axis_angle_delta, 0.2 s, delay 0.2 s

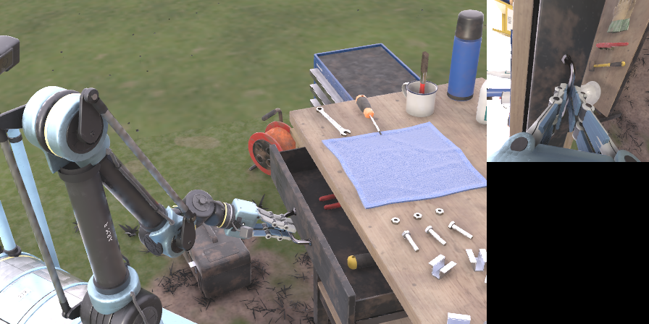R 431 433 802, 62 63 -46, -33 -32 -89, 11. Camera 1057 -652 1849, -47 69 -55, 85 52 -7

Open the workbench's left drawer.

position: -5.2 -5.6 0.0; rotation: -0.73 0.68 0.11 4.0; gripper: 0.0
